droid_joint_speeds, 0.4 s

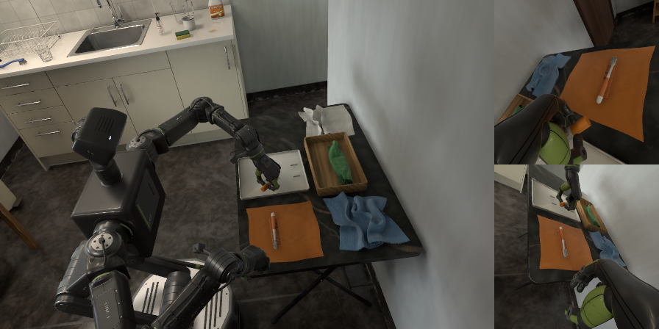R joints 81 70 -70 116 98 -65 -9, 429 -227 119, 0 0 -100, 58 81 0, 28, tips 15 25 125, 24 68 126, 6 68 125, -10 40 66, -21 39 59. L joints 89 53 -88 108 82 -60 21, 484 158 69, -10 1 -99, -79 61 9, 7, tips 17 -32 106, 18 -62 107, 6 -45 63, -10 -43 56, -22 -42 51. Torso joints 254. Base. Camera 546 -771 1029, -10 74 -66, 99 0 -15

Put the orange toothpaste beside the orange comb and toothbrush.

[-0.01, 0.00, 0.00, 0.01, -0.01, 0.01, 0.00, 0.70, 0.000, 0.000, 0.000, 0.000, 0.000, 0.000, 0.000, 0.000, 0.000, 0.000, 0.000, 0.000, 0.000, 0.000, 0.000, 0.08, -0.41, -0.10, -0.05, -0.39, -0.22, 0.94, 1.00, 0.000, 0.000, 0.000, 0.000, 0.000, 0.000, 0.000, 0.000, 0.000, 0.000, 0.000, 0.000, 0.000, 0.000, 0.000, 0.005, 0.000, 0.000, 0.000]
